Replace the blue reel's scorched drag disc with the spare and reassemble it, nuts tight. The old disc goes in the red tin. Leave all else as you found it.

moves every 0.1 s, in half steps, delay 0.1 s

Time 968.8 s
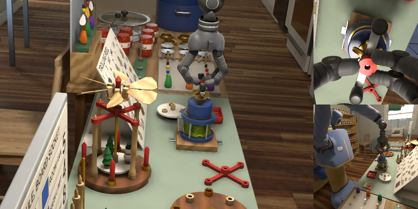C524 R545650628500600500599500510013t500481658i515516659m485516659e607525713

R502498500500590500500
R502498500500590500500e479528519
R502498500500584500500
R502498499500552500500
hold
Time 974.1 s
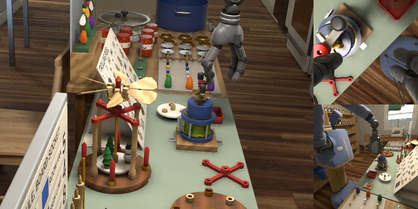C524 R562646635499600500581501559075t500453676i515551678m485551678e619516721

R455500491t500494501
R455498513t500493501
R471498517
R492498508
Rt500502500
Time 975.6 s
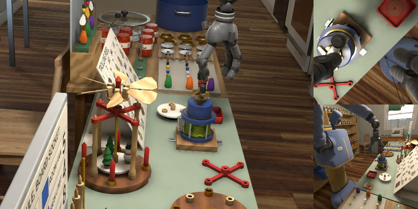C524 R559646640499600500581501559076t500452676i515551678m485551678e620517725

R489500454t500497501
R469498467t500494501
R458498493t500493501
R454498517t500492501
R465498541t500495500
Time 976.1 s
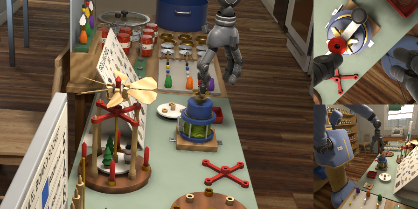C524 R556646630500600500580500560078t500450677i515551678m485551678e616517717

R485498550e510500527
R513496545t500503500
R536496530t500504500
R545496503t500504500
R546498481t500505500
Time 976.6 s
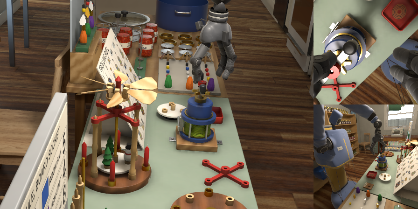C524 R554646641500600500581501559085t500443677i515551678m485551678e619517724

R538498456t500504500
R521498443t500499500
R491500448500496498500t500497500e479504460
R468500465t500495500e478506463
R456500493t500495500e484508483
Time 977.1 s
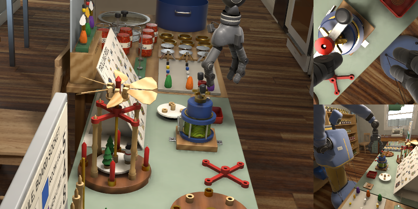C524 R561646632500600500581500559076t500452676i515551678m485551678e618517719

R458498518t500494500
R469498540t500496500
R481498543t500501500
R481496510t500504500
R479496470t500505500
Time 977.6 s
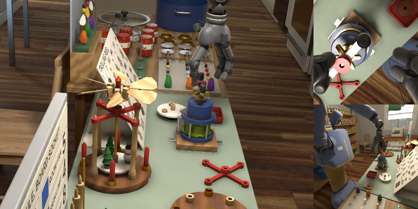C524 R551647637500600500580500560086t500442676i515551678m485551678e616518720

R505498450t500503500
R536500456t500502500
R540496488
R525496517e512496519
R510498517
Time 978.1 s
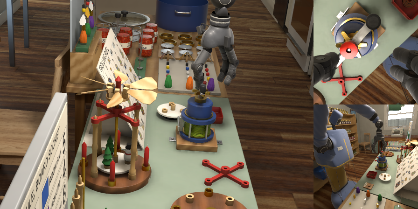C524 R554646629500600500581500559081t500447676i515551678m485551678e615518715

hold
Rt500505500
Rt500506500
R501498502t500507500
R499498506
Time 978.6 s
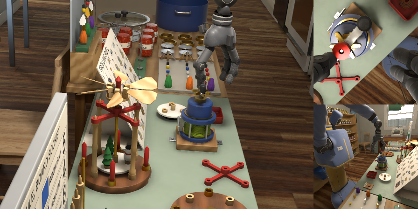C524 R555646631500600500580500560084t500444676i515551678m485551678e616517717

R485498527t500508500
R472500544t500509500
R468500521t500512500
R474500479t500513500
R506498454
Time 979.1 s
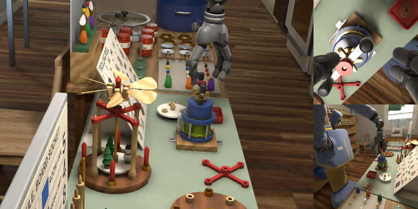C524 R549646636500600499580500560077t500451677i515551678m485551678e615518719

R539498454t500498500e500494477
R539496483t500494500
R522496518
R493498544
R473500551
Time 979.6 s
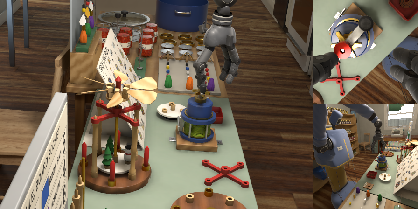C524 R555646632500600500580500560085t500443677i515551678m485551678e616517716

R466500518t500508500
R475498477t500509500
R506498452t500504500
R537498454t500501500
R539498485t500499500e508494502
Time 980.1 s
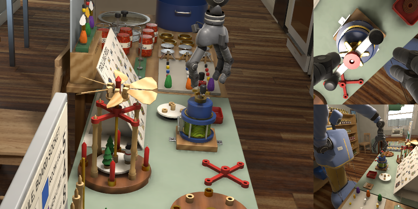C524 R551646630500600500580500559079t500449677i515551678m485551678e614519715

R522498520
R495498544
R473498549
R464500520t500509500
R472500478t500510500
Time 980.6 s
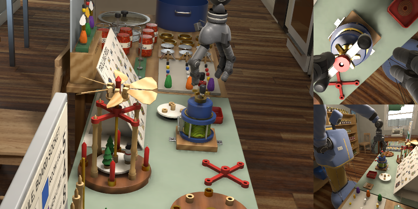C524 R551646636500600499580500560085t500443676i515551678m485551678e616518720

R506498452t500504500
R539498454t500499500e499494479
R539496483
R522496520
R495498544
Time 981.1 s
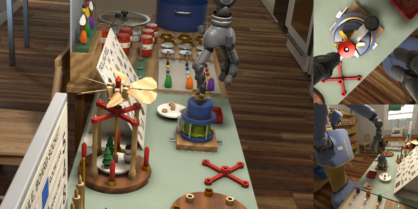C524 R555646630500600500581500559080t500448676i515551678m485551678e615517715

R473500549t500502500
R464500520t500508500
R472500478t500510500
R506498452t500503500
R537498454e498496477
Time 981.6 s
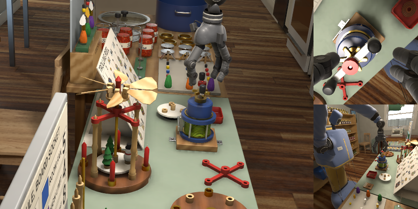C524 R549646633500600500580500559079t500449676i515551678m485551678e614519717

R522496485t500499500
R496498517
R486500521
hold
hold
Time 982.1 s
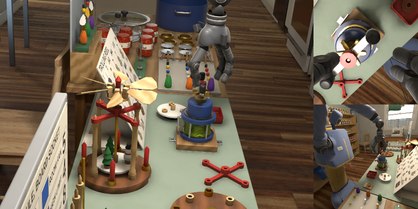C524 R551646632500600500581500559080t500448676i515551678m485551678e614518716

R503496495
hold
hold
R497500495500502500500t500505498i500495499m500495499
R494502492
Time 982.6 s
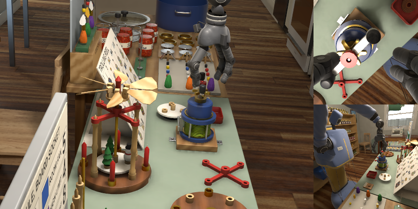C524 R551646632500600500581500559079t500449676i515551678m485551678e614518716

R494504492500502500500t500506495i500495497m500495497
R496502493t500506493i500494493m500494493
R497502495500502500500t500505492i500495492m500495492
R497502495500504500500t500505493i500496493m500496493
R495504495t500503495i500496493m500496493
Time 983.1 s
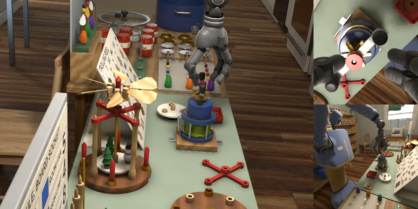C524 R549648631500600500582500557059t500459667i515540670m485540670e613519715

R496506493i500495492m500496492
R498508493t500501498i500496493m500496493
R498506493t500501497i500496496m500496496
R497506495t500502496i500496498m500495498
R497506495t500503497i500496500
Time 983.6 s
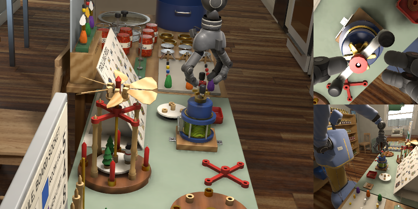C524 R548650630500600500582500557049t500463661i515534660m485534660e611521714

R497504495t500503498i500495500m500495500
R496502493t500504499i500495500m500495500
R498500493t500503500i500495500m500495500
R498498493t500504500i500495500m500495500
R497498495t500505500i500495500m500495500
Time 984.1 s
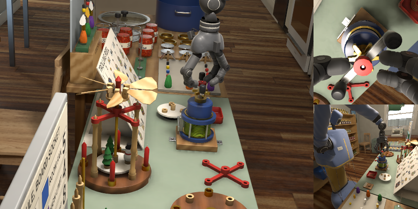C524 R546651629500600500582500557036t500468658i515526660m485526660e609522712

R497498495t500505500i500495500m500495500
R497498495t500504500i500495500m500495500
R497498495t500504500i500495500m500495500
Rt500504500i500495500m500495500
Rt500504500i500495500m500495500
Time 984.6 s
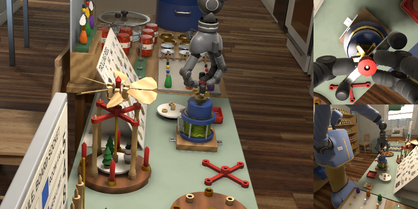C524 R545651628500600500582500557022t500474658i515519660m485519660e609522711

Rt500505500i500495500m500501500
Rt500505500i500501500m500501500
Rt500499500i500499500m500499500
Rt500506496i500493496m500491496
Rt500514492i500485493m500485493
Rt500520488i500482490m500482490
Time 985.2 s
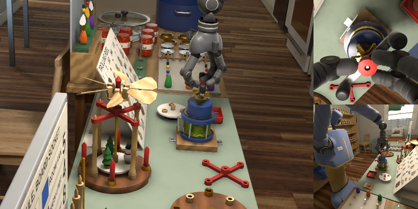C524 R545651628500600500582500557016t500479658i515516660m485518660e609522711

Ri500484491
Rt500520488i500483491m500482491
Rt500519489
hold
R502496499502502500500
R500496498502516500500
R500496498500530502500
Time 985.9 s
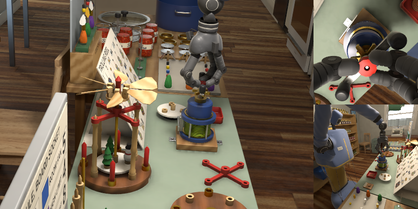C524 R545651628500600501583499555011t500481658i515513660m485516660e609522711

R500496498498534501500e493510511
R500496498500536500500
R500496498500536500500
R500496498500538500500
R500496498500538500500
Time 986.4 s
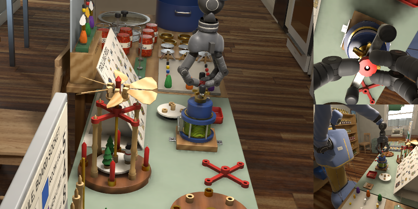C524 R545651628500600500597500526011t500481658i515513660m485516660e607524713

R500496498500536500500
R500496498500536500500
R500496498500536500500
R500496498500538500500e493510504
R500496498500538500500
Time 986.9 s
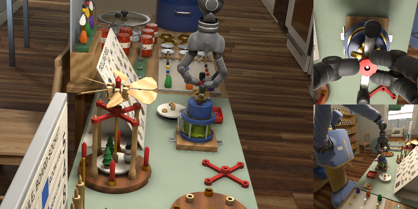C524 R545651628500600500600500492011t500481658i515514660m485516660e604528716

R500496498500538502500
R500496498500538502500
R500496498500538500500
R500496498500536500500
R500496498500528500500
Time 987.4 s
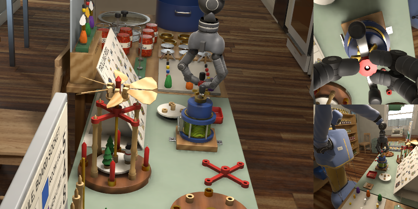C524 R545651628500600500592500460011t500481658i515513660m485517660e603530718

R500496498500520500500
R501496496500516500500e497500495
R501496496502514500500
R501496496502514500500
R500496498500516500500
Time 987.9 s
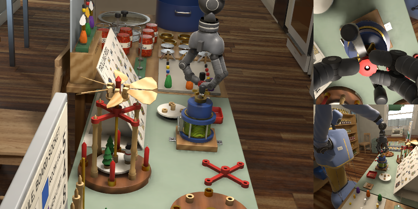C524 R545651629500600500585500447012t500481658i515513660m485517660e602531718

R500496498500516500500
R500496498500514500500
R501496496500514500500i500484491m500481489
R501496496500516500500
R500496498500516500500
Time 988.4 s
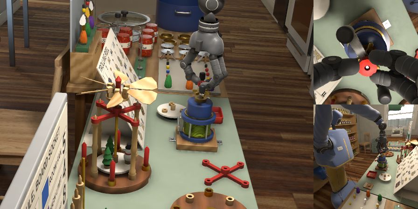C524 R545651629500600500578500438012t500481658i515513660m485517660e601532719

R502498499500496500500
hold
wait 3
Rt500514492i500488494m500486493
Rt500504498i500496498m500496498
Rt500499500i500501500m500501500
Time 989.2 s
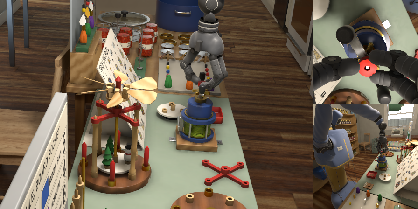C524 R545651629500600500579500439012t500481658i515513660m485516660e601533719

R500494498t500498500i500502500m500502500
R501476496t500497500i500503500m500502500
R503454497502502500500t500496499i500505499m500503499
R508434494t500489500i500515498m500512499
R515422489t500486503i500519501m500516501e534462490
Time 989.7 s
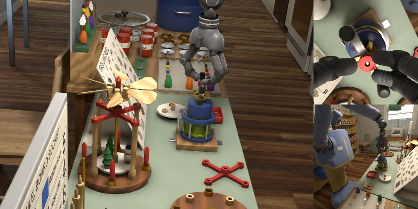C524 R545647629500600500578500438020t500476658i515518660m485520660e603530719

R532418481t500490502i500514502e540458490
R548420473m500506501e540460490
R560430466
R561444464
R550470474
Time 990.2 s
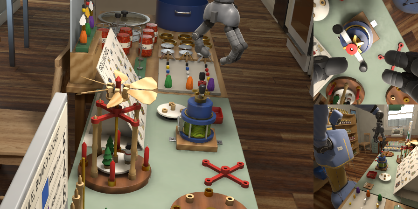C524 R555626623499600500578501438049t500463660i515535661m485535661e614519717

R534492482
R517502490
hold
hold
hold
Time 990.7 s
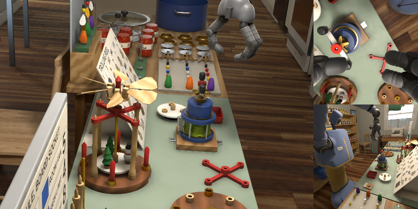C524 R563623620500600500578500438049t500463660i515535661m485535661e615518716

hold
hold
R503498497
hold
hold
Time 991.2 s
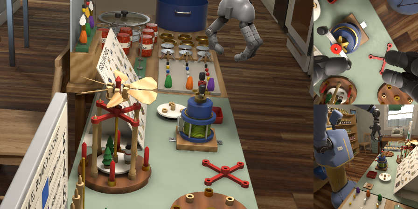C524 R563623619500600500578500438049t500463660i515535661m485535661e615518716

hold
hold
hold
hold
hold
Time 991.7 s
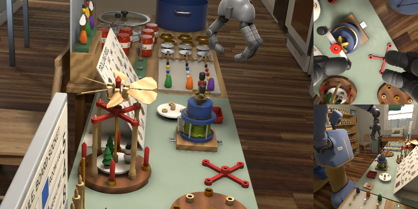C524 R563623619500600500578500438049t500463660i515535661m485535661e615518716

done
